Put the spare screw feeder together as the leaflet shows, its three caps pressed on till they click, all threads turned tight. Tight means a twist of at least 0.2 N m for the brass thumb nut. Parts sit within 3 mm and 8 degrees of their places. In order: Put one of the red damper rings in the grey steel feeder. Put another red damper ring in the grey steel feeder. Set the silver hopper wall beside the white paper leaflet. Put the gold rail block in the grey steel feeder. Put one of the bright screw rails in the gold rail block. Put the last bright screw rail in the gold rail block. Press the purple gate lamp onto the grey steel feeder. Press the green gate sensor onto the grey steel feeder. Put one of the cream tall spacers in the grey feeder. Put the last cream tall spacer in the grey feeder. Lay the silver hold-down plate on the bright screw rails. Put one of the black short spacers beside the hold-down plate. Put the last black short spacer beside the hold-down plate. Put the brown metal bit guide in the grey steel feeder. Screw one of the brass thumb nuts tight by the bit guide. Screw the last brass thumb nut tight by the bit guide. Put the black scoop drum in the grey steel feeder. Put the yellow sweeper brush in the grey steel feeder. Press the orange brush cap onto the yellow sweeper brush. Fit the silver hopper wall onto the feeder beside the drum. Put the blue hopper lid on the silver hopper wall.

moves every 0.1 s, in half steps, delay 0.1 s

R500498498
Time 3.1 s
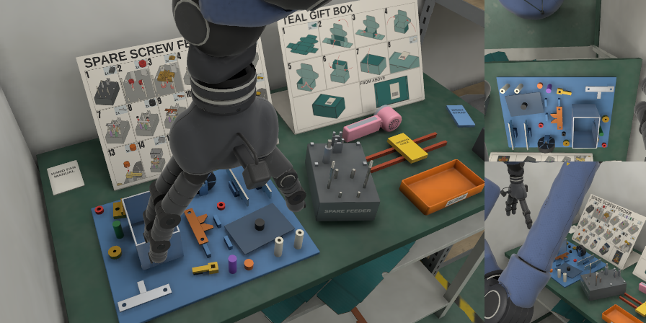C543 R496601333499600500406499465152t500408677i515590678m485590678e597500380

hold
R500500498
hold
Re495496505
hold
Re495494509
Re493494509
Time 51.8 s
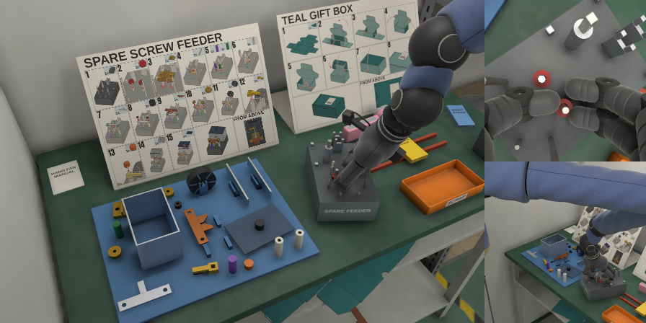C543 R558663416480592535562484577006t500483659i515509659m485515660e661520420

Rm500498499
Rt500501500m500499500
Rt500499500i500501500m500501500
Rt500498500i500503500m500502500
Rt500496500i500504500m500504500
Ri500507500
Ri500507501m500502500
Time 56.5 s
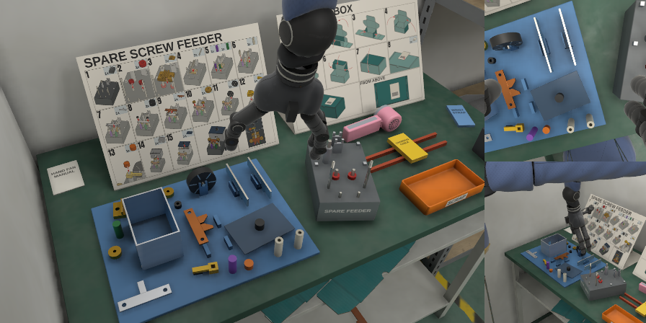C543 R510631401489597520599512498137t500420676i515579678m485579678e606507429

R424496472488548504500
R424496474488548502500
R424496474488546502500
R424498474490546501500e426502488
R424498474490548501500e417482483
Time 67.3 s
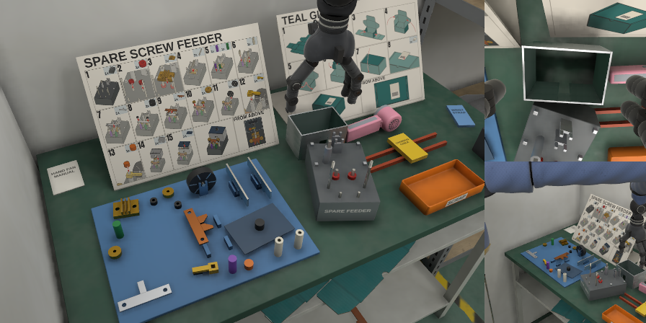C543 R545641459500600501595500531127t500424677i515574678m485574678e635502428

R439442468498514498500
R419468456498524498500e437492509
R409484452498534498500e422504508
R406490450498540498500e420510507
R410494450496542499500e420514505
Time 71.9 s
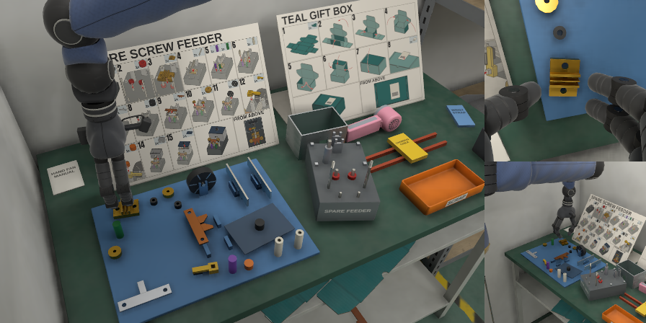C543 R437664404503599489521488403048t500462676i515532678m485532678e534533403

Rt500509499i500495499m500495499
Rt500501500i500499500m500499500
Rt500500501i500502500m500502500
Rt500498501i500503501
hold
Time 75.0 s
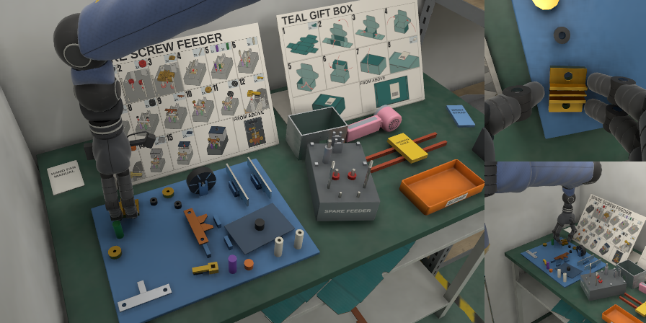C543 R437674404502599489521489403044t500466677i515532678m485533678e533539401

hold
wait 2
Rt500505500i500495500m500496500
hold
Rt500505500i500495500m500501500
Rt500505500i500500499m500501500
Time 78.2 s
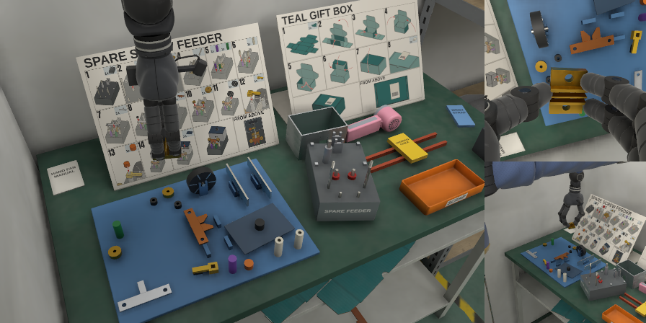C543 R470632407501599490515489402031t500475676i515525677m485531678e571509423

R610498507
R610498507498504498500
R610496507498506498500
R610496507e601494513
R608498506500504498500
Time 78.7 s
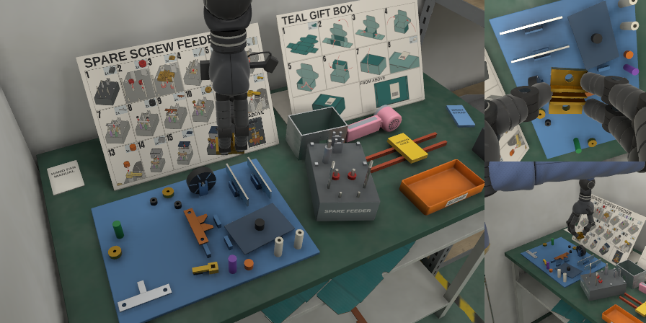C543 R501632410500599489511489401031t500475676i515525678m485531678e601508429

R606496506500506498500
R608496508
R608496508498504500500e608496495
R608498508498504500500
R606498508500504498500
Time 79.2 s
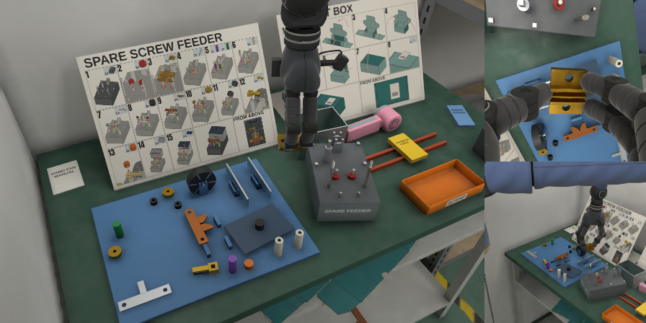C543 R531633413500599489506489401031t500475676i515525678m485531678e631507428

R606504506500504498500
R600512507
R579534505
R553552503
R524560499
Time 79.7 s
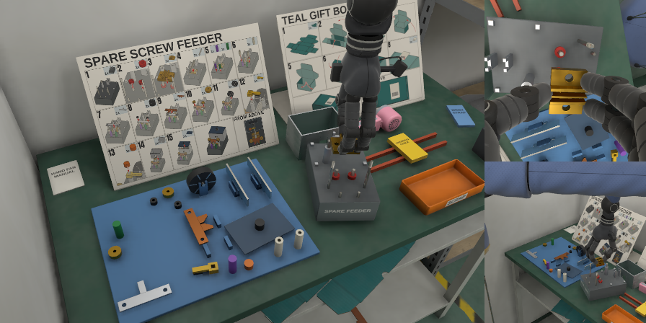C543 R555641415500599488504488401031t500475676i515525678m485531678e653511423

R504556497
R500542498
R501528496
R501510496
hold
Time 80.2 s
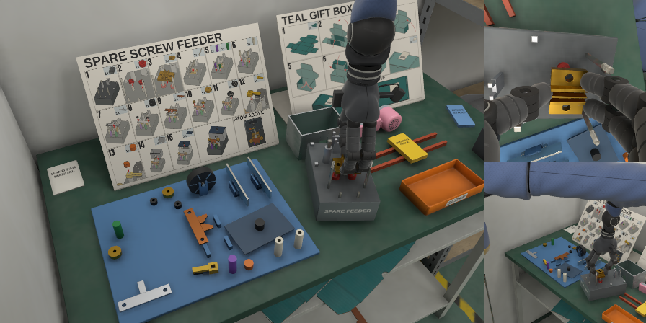C543 R556652415501599488504488401031t500475676i515525678m485531678e651516424

R500496498
hold
hold
hold
R497494496
hold
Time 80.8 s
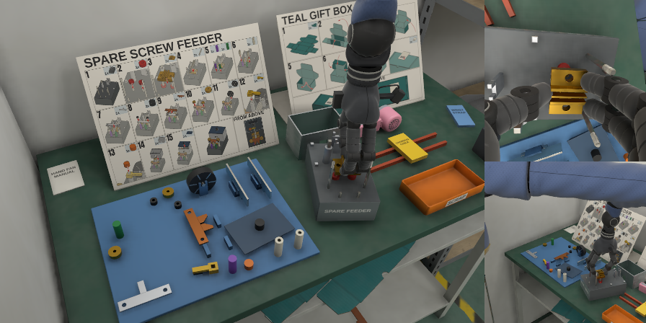C543 R555652415500599489504489401031t500475676i515525678m485531678e651516424

hold
hold
R498498498500500498500
R498500500497498496500
R498500500497498496500
R500498498
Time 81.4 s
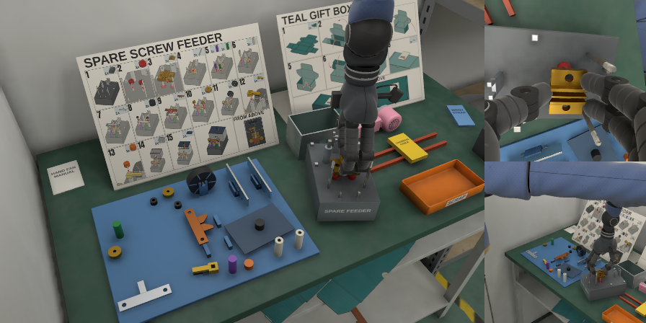C543 R555652416502599487505487401031t500475676i515525678m485531678e648517424

R501498496
R501500496
R500502498
R500504498
hold
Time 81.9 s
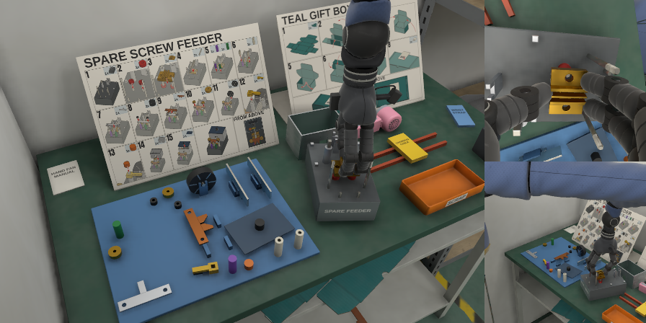C543 R555654415503599487505487401031t500475676i515525678m485531678e648517424

hold
hold
R500502498
R500508498
R500508498
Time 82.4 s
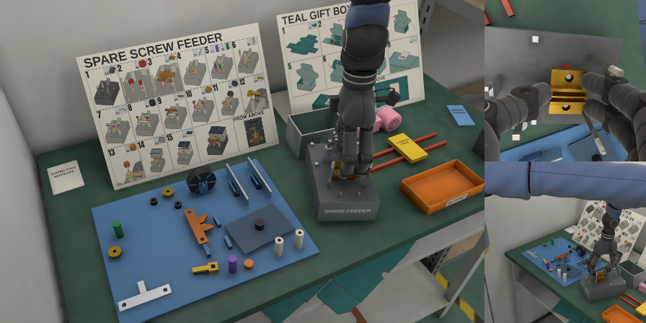C543 R555656416503599487505487401031t500475676i515525678m485531678e647518425

R500504498
R500502498
R499502496
R499500496
hold
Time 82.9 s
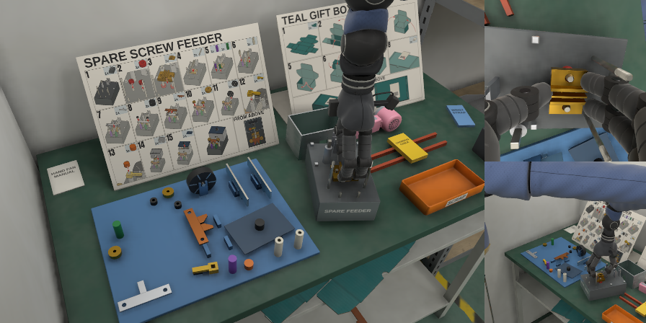C543 R555657416503599487505487401031t500475676i515525678m485531678e647519425

hold
R500498498t500505498i500496499m500493498
Rt500499500i500499500m500499500
Rt500498500i500502500m500501500
Rt500498500i500503500m500503500
Rt500498500i500504500m500503500
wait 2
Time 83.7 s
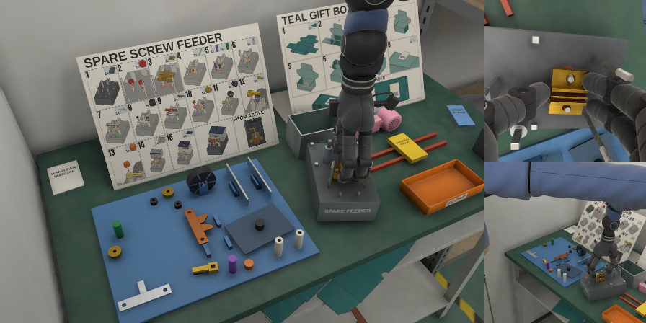C543 R555657416503599487505487401038t500471676i515529678m485535678e647519425

Rm500498500
R501492496i500501500m500496500
R501482496m500495500
R500470498t500499500i500501500m500497500
R500458498t500497500
R500446498
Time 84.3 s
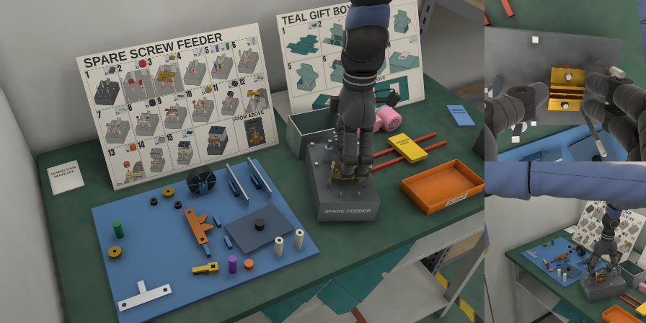C543 R555653416502599487505487401038t500470676i515530678m485531678e649517424

R499438496t500498500i500501500e512474498
R499438496t500499500e510474499
R500444498e508480499
R500460498e506488499
R500480498e502494500
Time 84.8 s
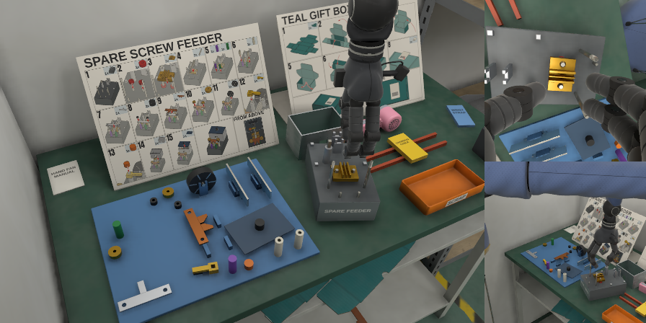C543 R555638416502599488505487401041t500468676i515531678m485531678e653511424

hold
hold
hold
hold
Rt500499500m500501500
Rt500491503i500509503m500509503
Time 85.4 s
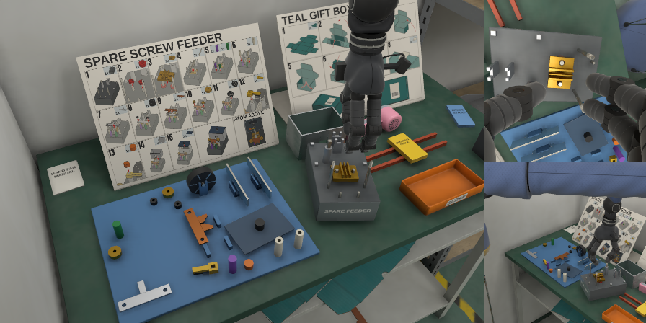C543 R555637416503599487505487401041t500468676i515531678m485531678e652510424

Rt500474506i500523505m500524505
Rt500452503i500544503m500543503
Rt500452497i500544498m500544498
Rt500471495i500530496
Rt500485496i500518496m500518496
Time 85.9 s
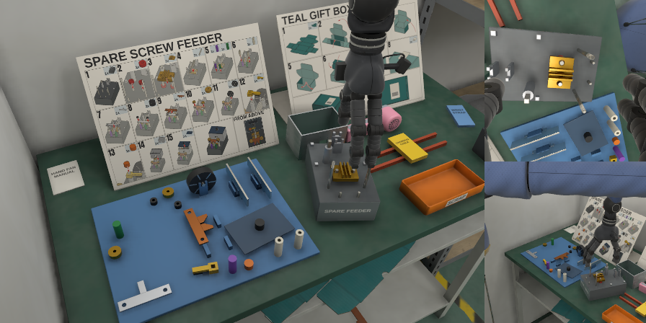C543 R555637416503599487505487401146t500413679i515581680m485581681e652510424

Rt500493498
hold
R499496496t500505499i500497499m500497499
R492488499502496500500t500513500i500489500m500489500
R484478500502492500500i500489499m500489499
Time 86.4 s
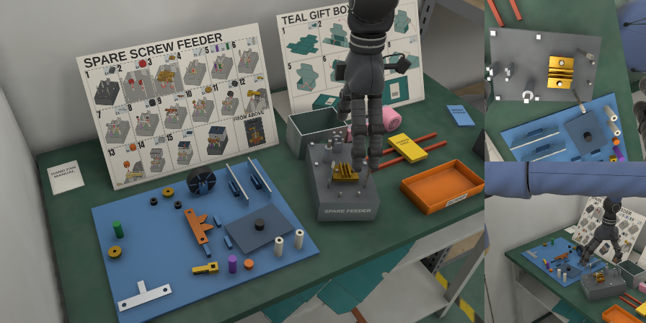C543 R555636416503599488506488401148t500414677i515584679m485584679e652510424

R468476504501478504500t500510499i500489499m500490499
R457480508501464506500t500508499i500489499m500489499
R451484509501456508500t500507500i500488500m500488500
R451488509501452508500t500506500i500487500m500488500
R450492507503452508500t500506500i500487500m500487500e457490512
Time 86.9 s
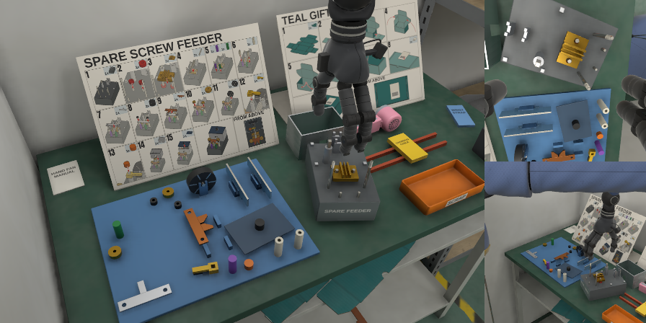C543 R543632418501599489540489409115t500428677i515565678m485565678e643508426

R451494509503452508500t500507500i500487500m500488500
R451496509503450508500t500508500i500487500m500487500
R453498508503450508500t500509500i500487497m500487498
R451498509505452507500t500510500i500488491m500488493
R450502507505452507500t500510500i500487484m500487486
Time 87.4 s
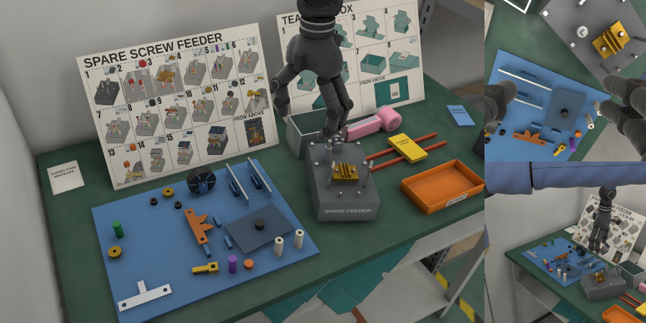C543 R530632422500600492578495438081t500440677i515543674m485545675e630506428

R452508506505450507500t500510500i500488486m500488485e458496506
R454512506505450507500t500510498i500489492m500489490
R457518508505452505500t500512491i500490498m500490496
R462526505505452505500t500512486i500488500m500490499
R466532505505450507500t500512485i500489500m500488500
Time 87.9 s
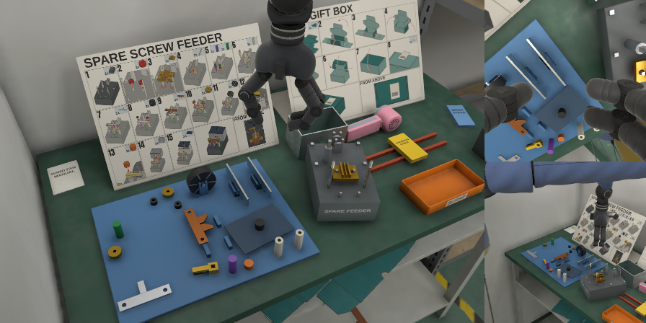C543 R517637425498600495598501481044t500459668i515525661m485526660e617506429

R470536504505450507500t500510490i500494499m500495499
R478540503505452505500t500508496i500496500m500495500e466512503
R482544500505452505500t500506499i500498500m500497500
R482548500507452505500t500505500i500499500
R488556500506456503500t500508500
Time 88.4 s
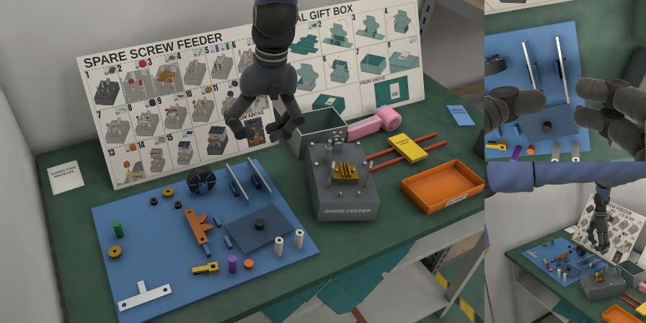C543 R510650426495600497596505529023t500472658i515518660m485518660e608510429

R490558499504474503500
R496558499t500506500
R498544498500500502500t500501499i500499499m500499499
R499530496t500502498i500497498m500497498
R499512496t500501500i500499500m500499500
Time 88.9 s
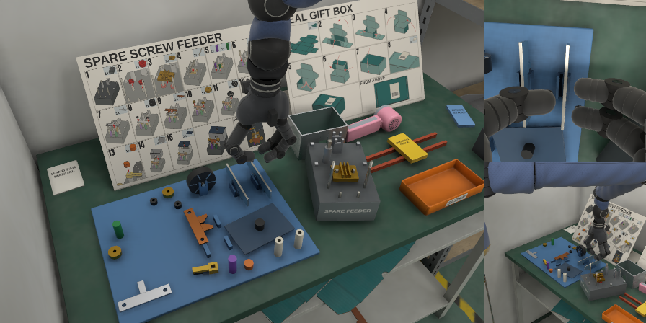C543 R509664427495600498591506540015t500479658i515517659m485517659e604518429

Rt500503499i500498499m500498499
Rt500501501i500502501m500502501
hold
R500500498
R499510496
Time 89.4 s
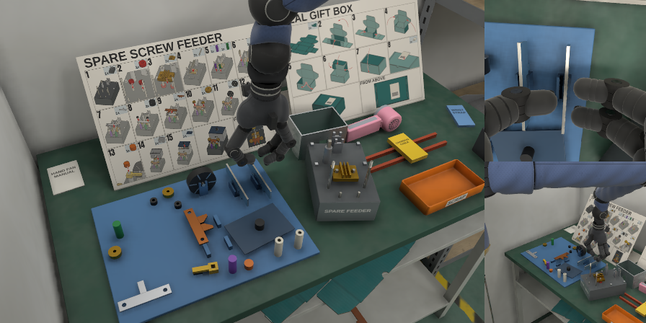C543 R509665426494600498591506540014t500481658i515517660m485517660e604518429

R499518494e486512498
R499524494500498500500
R497524496
R500520498
R502512498
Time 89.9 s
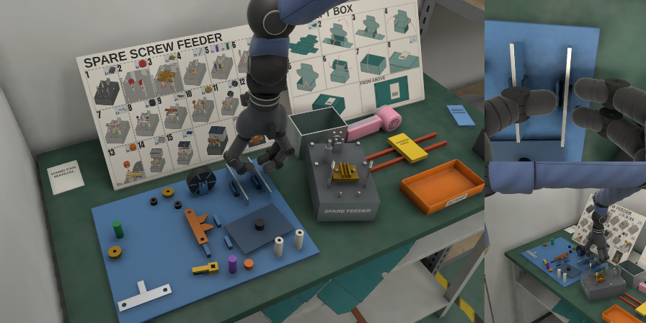C543 R508671426494600498591506541015t500481658i515518660m485518660e601521428

R501506496
hold
hold
Rt500504500i500496500m500496500
Rt500505500i500495500m500495500
Rt500505500i500495500m500495500
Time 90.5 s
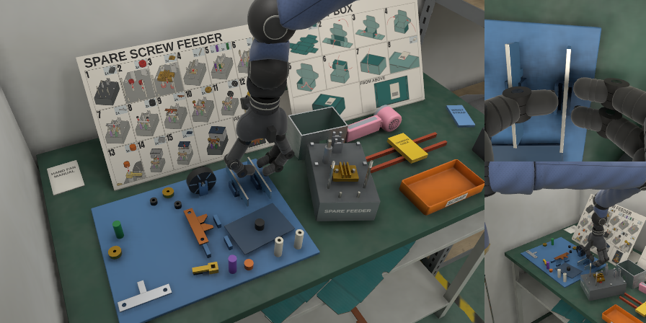C543 R508673426494600498591506541009t500484658i515515660m485515660e601522428

Rt500504500i500495500m500495500
Rt500503500i500495500m500495500
Rt500503500i500495500m500495500
Rt500504500i500496500m500496500
Rt500499500i500499500m500499500
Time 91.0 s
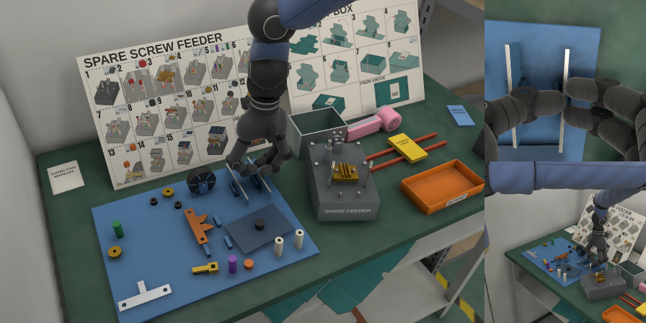C543 R509673426494600498591506541000t500488659i515509661m485509661e601522428

Rt500501498i500498498m500498498
Rt500502498
Rt500503499i500497499m500498499
Rt500503499i500497499m500497499
R500492498
R500488498t500504498i500496498m500496498
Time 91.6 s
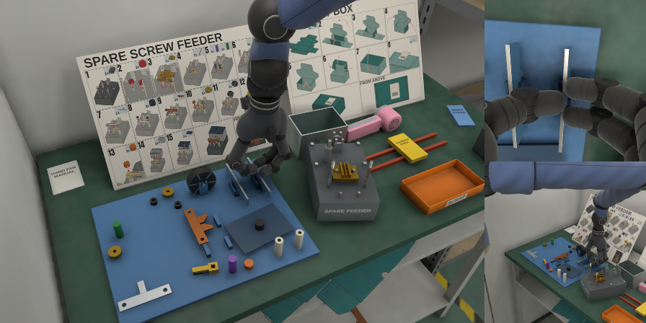C543 R509672426494600498591506541000t500488658i515508660m485508660e601522428

R500484498t500505497
R499482496t500506497i500496498m500496498
R499480496m500495498
R502478498t500507496i500495498
R500468498i500494497m500494497
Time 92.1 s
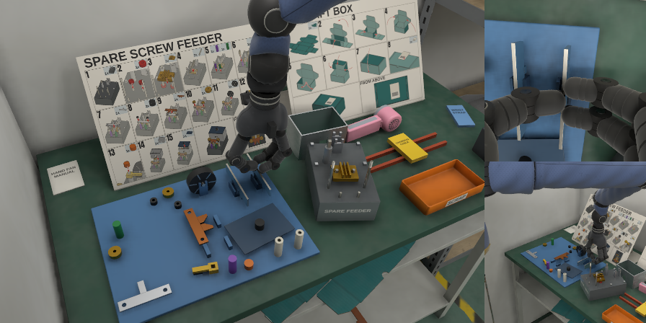C543 R509669426494600498591506541000t500489659i515508660m485508660e603520429

R500456498t500508495
R499442496500502500500
R503430496500506500500
R511416494500512502500e533460504
R521410493500518502500e549454502
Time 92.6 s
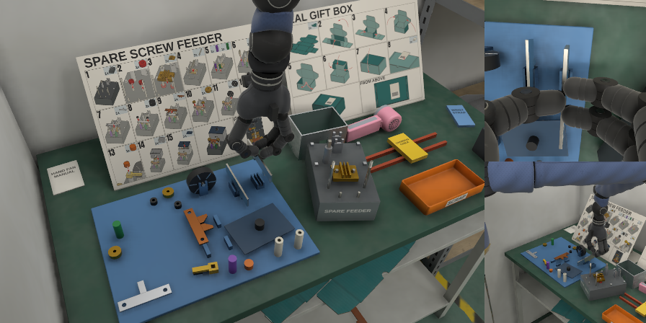C543 R509654426493600498592507538000t500489659i515507660m485508660e610511429

R537408491498520502500e567460501
R553414487498522502500e582466497
R572434482499522504500e598482491
R588456480499522504500e607492486
R596476479499522504500e614500481
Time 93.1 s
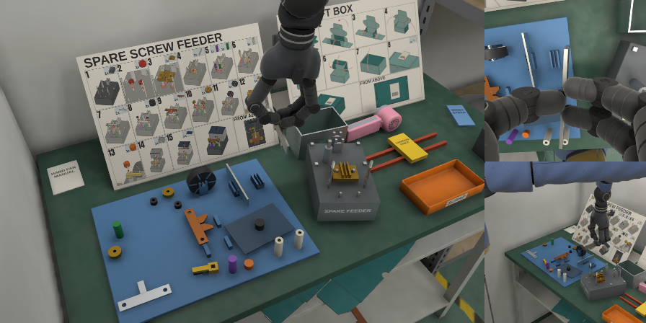C543 R524633423489599500598511519000t500489659i515508660m485508660e635502428

R600492476496520503500e612508475
R600504476498516502500e607514471
R592514478498512502500e597520471
R570532482
R545554486
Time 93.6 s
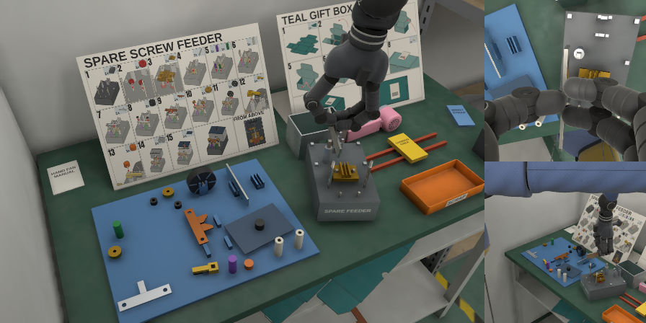C543 R550634418486599501599514503000t500489659i515508660m485508660e662506421

R519556493500500498500
R506552497
R500540498
R501526496
R501512496
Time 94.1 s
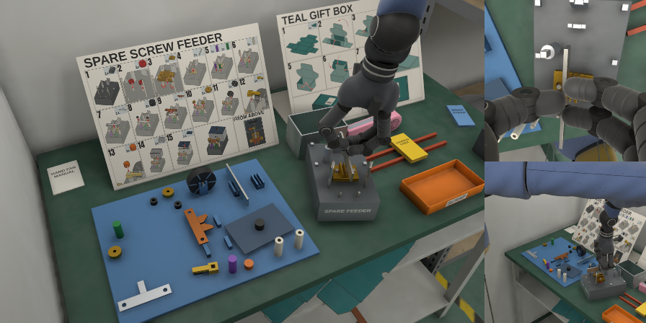C543 R554648417487599500599513503000t500489659i515508660m485508660e660511421

hold
hold
R502498498500506502500
R502500500501510504500
R502502500501506504500
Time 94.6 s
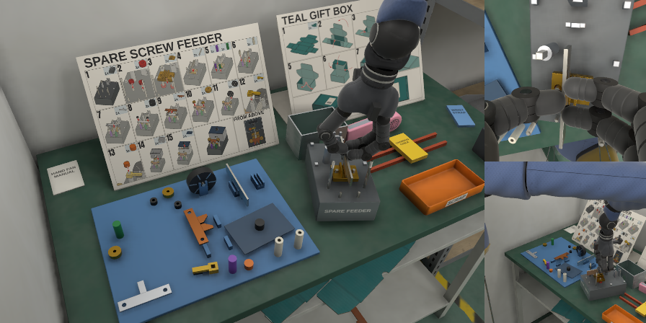C543 R555650417486599501599514500000t500489660i515508660m485508660e662512420

R500502498
R499502496
R499502496e498496502
R499504496
R498502498
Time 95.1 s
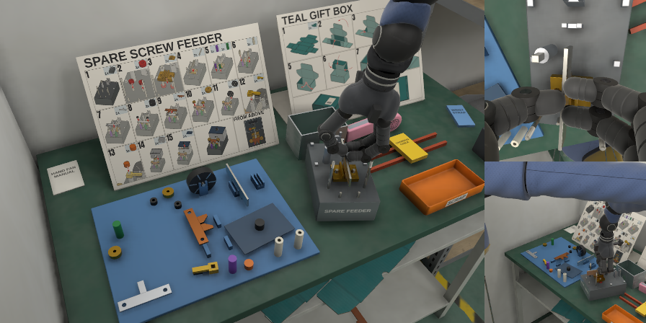C543 R554651417484599501599516499000t500488660i515507660m485507660e662512420

Rt500509493i500495498
hold
hold
R501498496501498504500
R501498496501498506500
